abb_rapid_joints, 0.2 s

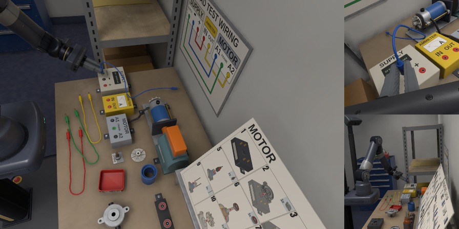R joints -61 43 108 -81 65 147, 419 237 129, 82 -36 -43, -40 -92 1, 11. Torso joints 541. Base. Camera 430 -483 765, 28 53 -80, 94 -31 12
MoveAbsJ [-61.2,42.6,108.2,-80.9,65.4,147.2], vmax, fine, tool0;
g_MoveTo 10.9;
Set_torso [541.0];
Set_base [0.0,0.0,0.0];

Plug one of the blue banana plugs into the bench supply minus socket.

MoveAbsJ [-61.2,42.6,108.2,-80.9,65.4,147.1], vmax, fine, tool0;
g_MoveTo 0.0;
Set_base [0.1,0.0,0.0];
